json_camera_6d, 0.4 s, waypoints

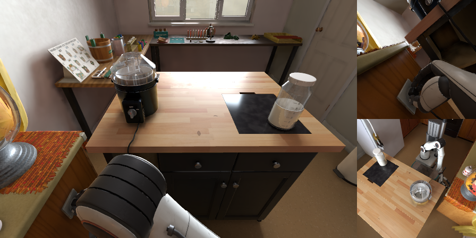R -403 340 656, -96 12 25, 10 -69 72, 22, tips 21 43 177, 34 87 178, 9 85 177, -15 61 80, -31 59 72. Base. Head 0 38. Camera 1398, 0 -79 -61
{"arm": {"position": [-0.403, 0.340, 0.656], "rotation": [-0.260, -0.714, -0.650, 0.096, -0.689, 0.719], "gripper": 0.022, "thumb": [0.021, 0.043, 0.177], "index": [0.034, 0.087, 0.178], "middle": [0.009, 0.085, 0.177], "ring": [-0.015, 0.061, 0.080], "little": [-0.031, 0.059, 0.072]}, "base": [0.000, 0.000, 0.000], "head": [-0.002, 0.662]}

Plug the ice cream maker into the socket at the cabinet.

{"arm": {"position": [-0.398, 0.341, 0.655], "rotation": [-0.261, -0.713, -0.651, 0.097, -0.690, 0.717], "gripper": 0.026, "thumb": [0.021, 0.041, 0.177], "index": [0.034, 0.088, 0.178], "middle": [0.009, 0.087, 0.177], "ring": [-0.015, 0.061, 0.079], "little": [-0.031, 0.059, 0.072]}, "base": [0.000, -0.001, -0.001], "head": [-0.003, 0.662]}
